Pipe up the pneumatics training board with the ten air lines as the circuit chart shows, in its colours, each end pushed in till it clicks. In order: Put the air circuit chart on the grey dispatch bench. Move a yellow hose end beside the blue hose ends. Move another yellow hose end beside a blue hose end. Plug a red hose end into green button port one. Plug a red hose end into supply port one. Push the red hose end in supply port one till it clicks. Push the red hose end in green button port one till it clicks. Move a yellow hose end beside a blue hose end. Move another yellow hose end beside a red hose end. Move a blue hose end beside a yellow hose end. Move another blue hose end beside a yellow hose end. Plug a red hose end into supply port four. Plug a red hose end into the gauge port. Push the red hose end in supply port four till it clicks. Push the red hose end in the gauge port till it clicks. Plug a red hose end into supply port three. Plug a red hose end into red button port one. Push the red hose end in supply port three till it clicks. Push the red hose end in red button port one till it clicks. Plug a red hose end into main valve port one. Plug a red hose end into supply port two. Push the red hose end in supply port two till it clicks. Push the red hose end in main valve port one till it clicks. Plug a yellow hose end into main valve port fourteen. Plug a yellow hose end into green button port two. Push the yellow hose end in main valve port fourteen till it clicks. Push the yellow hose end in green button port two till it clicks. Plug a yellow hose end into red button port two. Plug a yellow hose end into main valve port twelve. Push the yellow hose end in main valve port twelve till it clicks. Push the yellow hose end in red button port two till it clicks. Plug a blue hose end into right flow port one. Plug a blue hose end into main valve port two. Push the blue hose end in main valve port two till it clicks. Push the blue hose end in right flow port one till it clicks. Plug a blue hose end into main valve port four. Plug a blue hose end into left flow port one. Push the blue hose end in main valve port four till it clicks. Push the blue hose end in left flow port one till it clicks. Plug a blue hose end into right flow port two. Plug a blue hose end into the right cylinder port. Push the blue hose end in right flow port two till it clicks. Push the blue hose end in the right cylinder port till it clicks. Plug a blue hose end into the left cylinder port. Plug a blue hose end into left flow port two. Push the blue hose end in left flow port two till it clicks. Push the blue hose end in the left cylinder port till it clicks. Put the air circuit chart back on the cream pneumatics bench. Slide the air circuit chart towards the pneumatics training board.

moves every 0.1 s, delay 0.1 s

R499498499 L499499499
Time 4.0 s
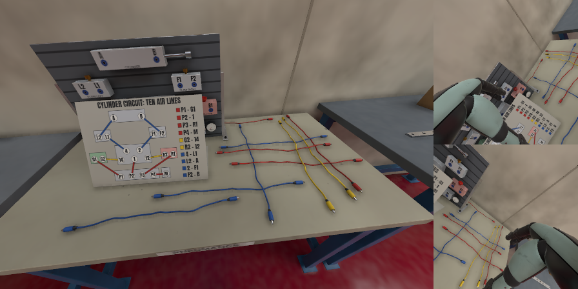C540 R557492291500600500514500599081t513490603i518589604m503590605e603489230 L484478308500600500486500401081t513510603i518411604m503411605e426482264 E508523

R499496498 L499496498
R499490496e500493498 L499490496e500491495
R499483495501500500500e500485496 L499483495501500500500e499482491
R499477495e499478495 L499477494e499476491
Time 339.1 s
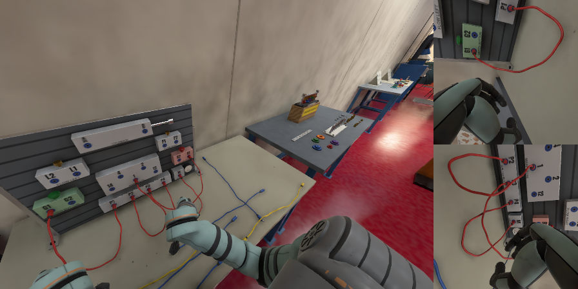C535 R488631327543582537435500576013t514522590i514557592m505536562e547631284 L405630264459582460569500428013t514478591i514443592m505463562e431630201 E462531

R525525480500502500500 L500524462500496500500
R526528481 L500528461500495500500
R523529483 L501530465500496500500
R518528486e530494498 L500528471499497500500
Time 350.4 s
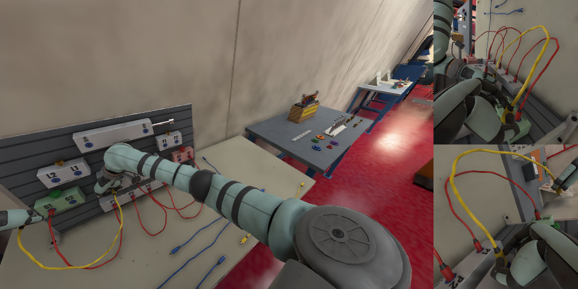C535 R407622340487591540425518436003t518527591i516548593m505538553e497584319 L376605301454580538421483441003t516472590i518452592m505462553e379579203 E462531

hold
hold
hold
hold
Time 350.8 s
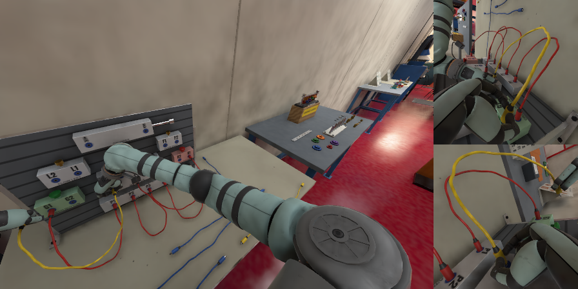C535 R407622340487591540425518436002t518527591i516548593m505538553e498584319 L376605301454580538421483441003t516472590i518452592m505462553e380579203 E462531

Lt502491497i499509494
Rt499513493i502487492
R501499501t499502499i500497499
R501499500t500499500i500501500
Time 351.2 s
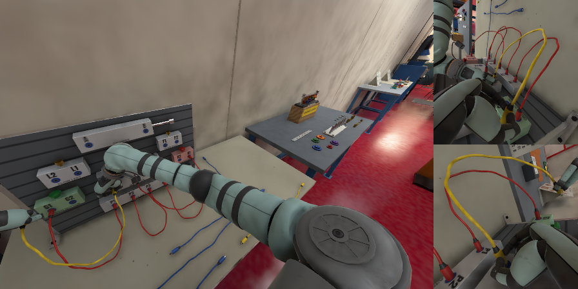C535 R407622340487590541425518437003t518527591i516547593m505537553e498584319 L376605301454580538421483441003t517472591i515452592m505462553e380579203 E462531

Rt500498500i500502500
R502499499500500501500t500497500i500503500
R503498498500500502500t500497500i500503500
R505499497501501506500t499494500i499508499m500499503
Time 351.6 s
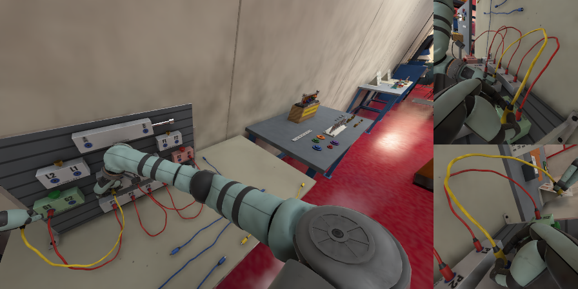C535 R407622340486590541425517437006t517525591i516550593m505538553e498584318 L377605301454580538421483441003t517472591i515452592m505462553e380579202 E462531

R508500494502502513500t498497500m500500505
R510501492502502518500t498499499i499504499m500500505
R510502493501502517500m500500505
R507501495501501513500t499501500m500500504
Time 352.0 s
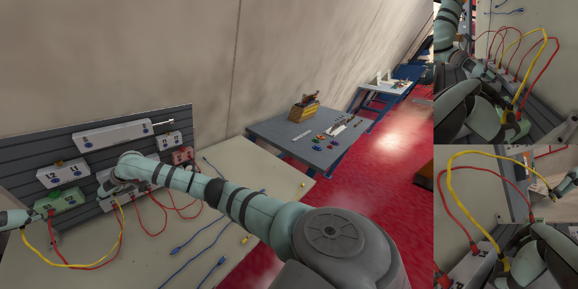C535 R409622337468584544420501439012t516522590i515556592m505537559e511597320 L377605301454580538421483441003t517472591i515452592m505462553e380579202 E462531

Rm500500503
R502499499500500502500m500500502
hold
Rt499500500
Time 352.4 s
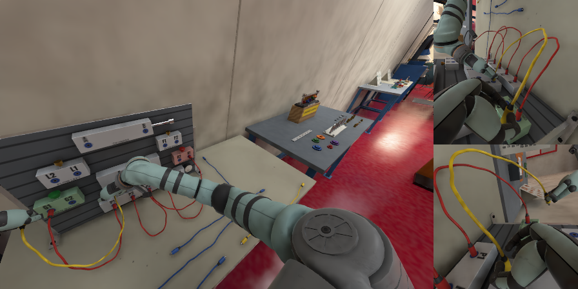C535 R410623336463582544420497440011t515522591i515556592m505537562e514599320 L377605301454580538421483441003t517472591i515452592m505462553e380579202 E462531

Rt499504500i500495500
R502498498t500505500 Lt500491496
Ri500495500
Ri500495500
R501498500i501495500
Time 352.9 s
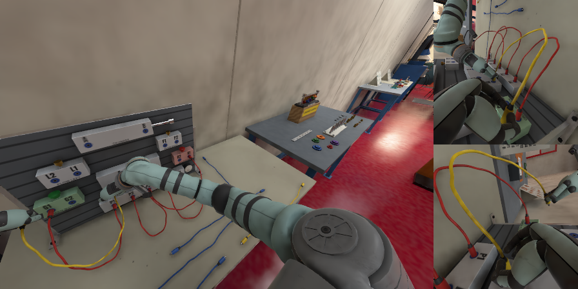C535 R410623336463582544420497440005t515527591i515551592m505537562e514600320 L377605301454580538421483441003t517472591i515452592m505462553e380579202 E462531

Rt500502500i501495500
R500498501i501495500
R500498501t500504499i501495499
R500498501t500500499i500499499
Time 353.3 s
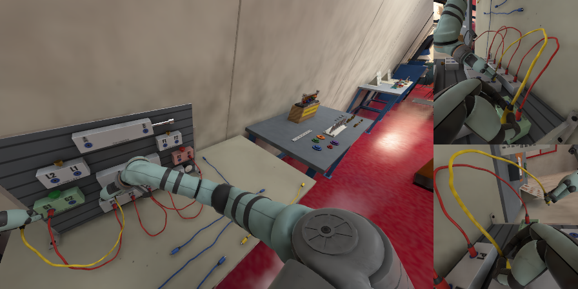C535 R409623336463582544420497440001t515528591i516546592m505537562e513599320 L377605301454580538421483441003t517472591i515452592m505462553e380579202 E462531

R500498502t500503497i500496497
R499497502t500507496i501494496m500500497
Rt500509496i501493496
R499497502 Lt499491496
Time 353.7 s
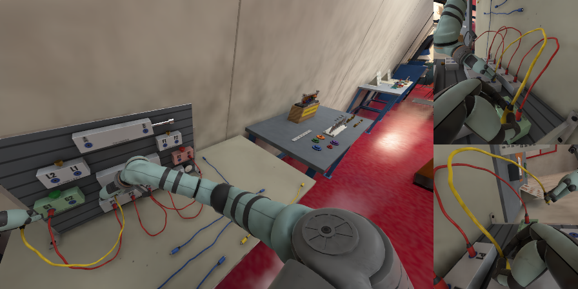C535 R409622337463582544420497439001t516527590i516546591m505537561e512599320 L376605301454580538421483441003t517472591i515452592m505462553e379579202 E462531

R499497502m500500497
R499497502
Rt499508496m500500497
hold
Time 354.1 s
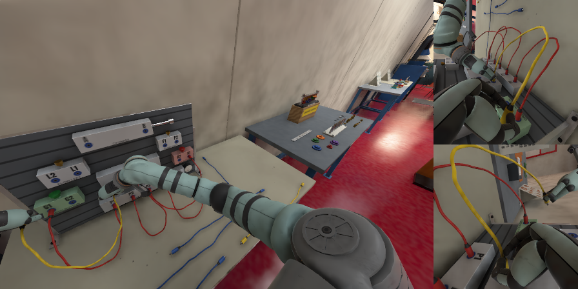C535 R408621337463582544420497439001t516528590i516546591m505537557e512598320 L376605301454580538421483441003t516472591i515452592m505462553e379579202 E462531

Rm500500498
hold
Rm500500498
R501499504
R500500505
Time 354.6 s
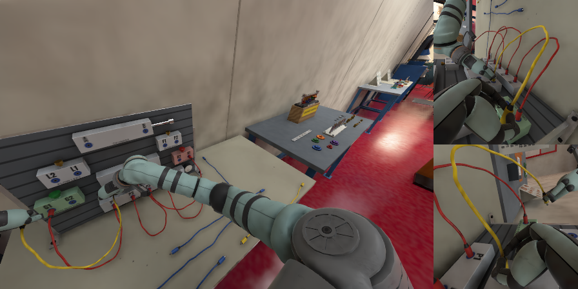C535 R408621337463582544421497439001t516528590i516546591m506537554e512598320 L376605301454580538421483441003t516472591i515452592m505462553e379579202 E462531

R499500507m500501498
R498500509
R498500510
R497501511
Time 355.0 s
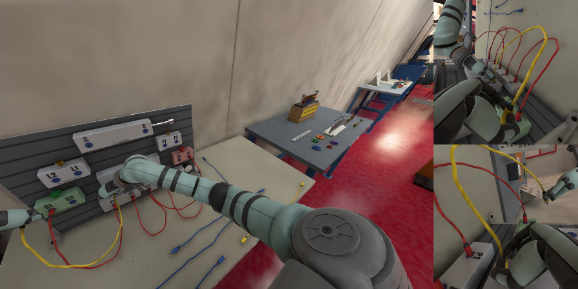C535 R407621338463582544421497439002t517527590i516545590m506538552e511598321 L376604302454580538421483441003t516472591i515452592m505462553e379579203 E462531

R498500509
R500499508500501500500
hold
hold
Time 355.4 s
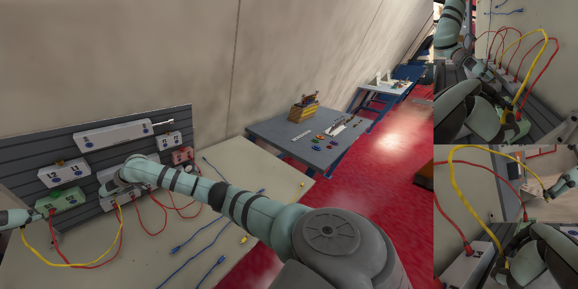C535 R407622339463582544420496440002t517527590i516545590m506538552e510597321 L376605302454580538421483441003t516472591i515452592m505462553e379579204 E462531

R500499506t498509497
R500499504t498505498i500498500m500499503
R501499502t497499500i499506501m500499505
R501498500t497496500i498510501m500498507
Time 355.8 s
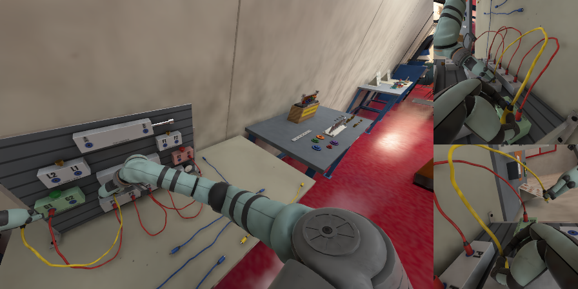C535 R407622338463582544420496440001t517528590i516546590m506537555e511598320 L376605302454580538421483441003t516472591i515452592m505462553e379579203 E462531

Rt497495500i498511501m500500505
R501498499t497494501i499508501m500500503
R502497499t496495501i500503501m500501504
R503495498t498498500 Lt499491495
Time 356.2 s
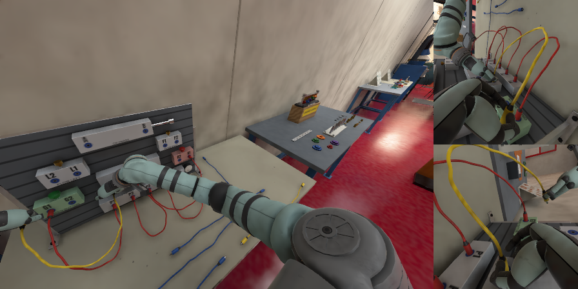C535 R408621337463582544420497440012t514522591i514557591m506537560e511598320 L377605301454580538421483441003t516472591i515452592m505462553e380579202 E462531

R504489496t500501500i500499500
R505484495
R506485495
R505488495
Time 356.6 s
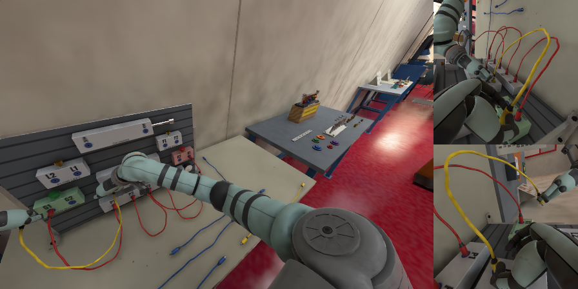C535 R409617336463582544420497440011t514523591i514556592m506537563e512597321 L377605301454580538421483441003t515472590i515452592m505462553e380579202 E462531

R503493497
hold
hold
R504497500500500499500t500499500i500501500
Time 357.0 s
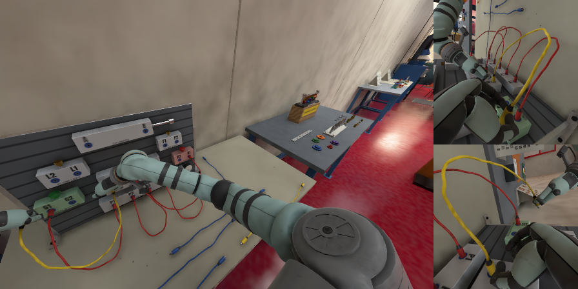C535 R410615335463582544420497440011t514523591i514556592m506537563e513597321 L377605301454580538421483441003t514472590i515452592m505462553e380579202 E462531

R509494501501500499500 L503499500499500500500
R514491501502500498500 L509501501498500499500
R519488501503500496500 L514503504497500498500
R523486502503500495500 L518506511496501497500
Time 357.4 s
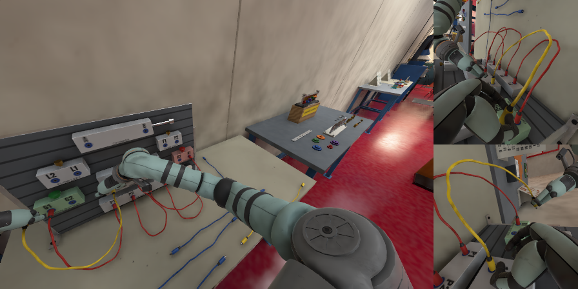C535 R415612335467582547420501440012t514522591i514557592m506537563e516596324 L379606302455582535421482441003t514472590i515452592m505462553e380579204 E462531

R524485502503500495500 L521509519495501496500
R524485504504499495500 L519512525495501496500
R523485506504499495500e510493509 L516514527495501496500i502510494
R520485508503500495500e507492508 L512516523495500497500t501488494i502512492
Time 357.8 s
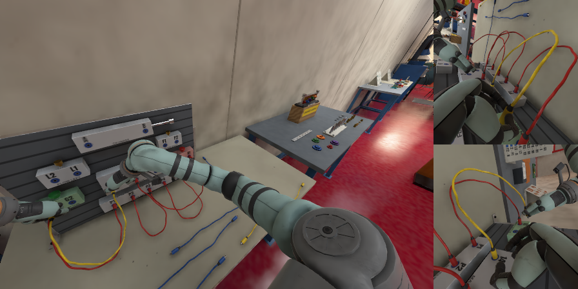C535 R424607337471581550421510440012t514522591i514557592m506537563e520593327 L386611310460587530419483444003t514472590i515452592m505462553e382580213 E462531

R516486509503501495500 L508516516497500498500t501486493i503513491
R510489508503500496500 L505513508t502485492i503515489
R506493505 L502509502500500500500t503483491i503517488
R503496502 Lt503487494i503513491
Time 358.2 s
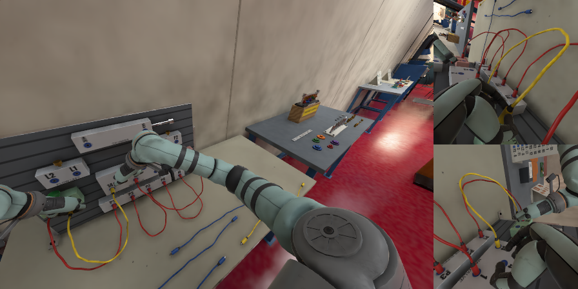C535 R430602341476581554422517440012t514522591i514557592m506537563e524589331 L389619316463589526419483445002t513472590i515452592m505462553e386583222 E462531

L500500499t502492497i502509494m500500499
hold
hold
hold
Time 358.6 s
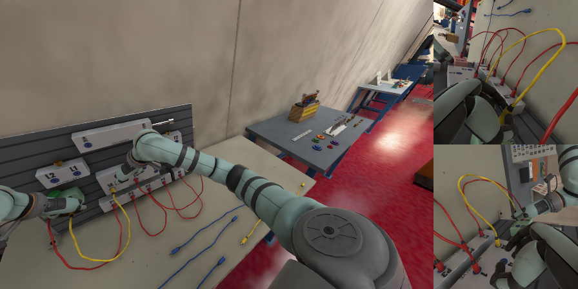C535 R430602341476581554422517440012t514522591i514557592m506537563e524589331 L389619316463589526419483445003t514472590i516452592m505462552e386583222 E462531

hold
R500498499
R500498498
hold
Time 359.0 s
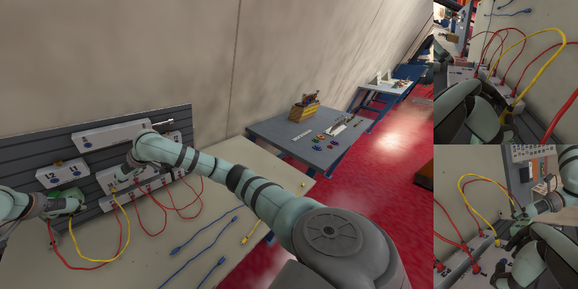C535 R430602341476581554422517440012t514522591i514557592m506537563e523589331 L389619316463589526419483444003t514472590i516452592m505462552e386583222 E462531

hold
hold
L500498502498497498500
L497498504495493496500
L496498506494492495500
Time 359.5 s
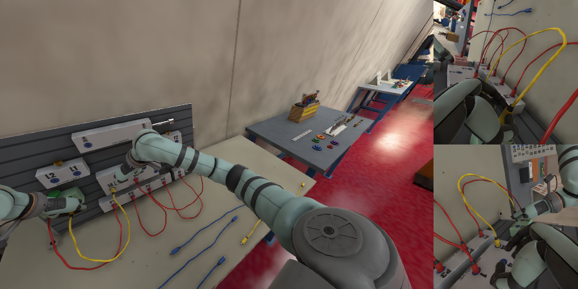C535 R430602341476581554422517440012t514522591i514557592m506537563e523589331 L388619317464590523420483442003t514472590i516452592m505462552e387582224 E462531

L495498508494492496500
L495498507496495497500
L496498505
L496498504m500500501
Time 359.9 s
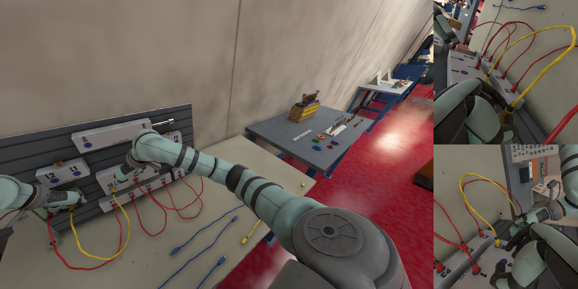C535 R430602341476581554422517440012t514522591i514557592m506537563e523589331 L386619320468594513425483436003t514472590i516452592m505462552e388579229 E462531

L496498504
L496498503t502491496i502510494
L496498503t502489495i502512492
Lt501487494i501513491
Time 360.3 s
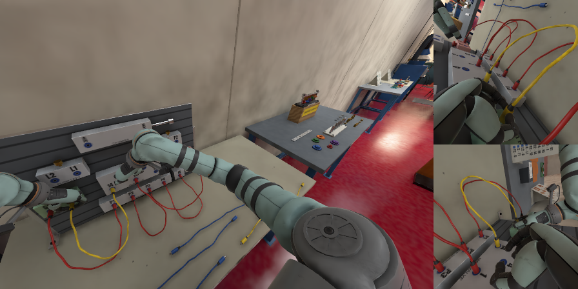C535 R430602341476581554422517440012t514522591i514557592m506537563e523589331 L384619322468594513425483436002t516472590i519453591m505462553e389579232 E462531

Lt501485493i500515490
Lt501483491i502516488
R500499500 Lt501482490i503518486
hold
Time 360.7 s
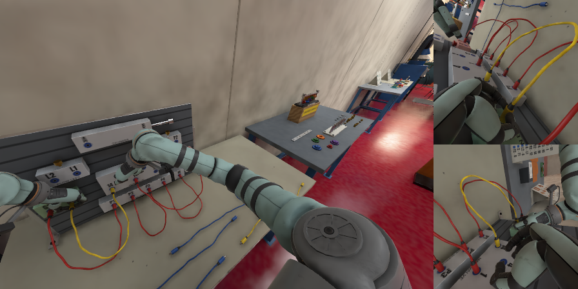C535 R429602341476581554422517440012t514522591i514557592m506537563e523589331 L384619322468594513425483436002t516472590i516452592m505462553e389579232 E462531

Lt501483491i503517487
Lt500491496i501509495
L499498499t500501500i500501500
L500498499i500499500
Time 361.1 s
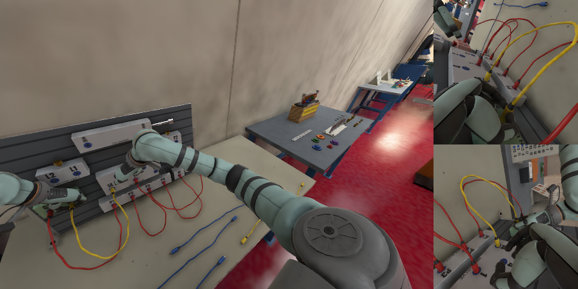C535 R429602341476581554422517440012t514522591i514557592m506537563e523589331 L384619322468594513425483437002t516472590i516452592m505462553e389579232 E462531

L501498499t500502500i500499500
Lt500502500i500498500
Lt500504501i500497500
L502498497503500501500t499505500i500493499m500501504
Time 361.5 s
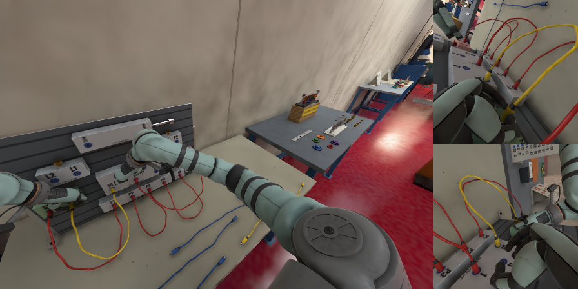C535 R430602341476581554422517440012t514522591i514557592m506537563e524589331 L385619322468594513425483436006t516474590i515450592m505462553e389579231 E462531

L503498496508501501500t499503500i499495499m500500505
L504499494515503501500t499500500m500500505
L505501491520505501500t499499500i499499500m500500505
L505500491519505501500m500501504
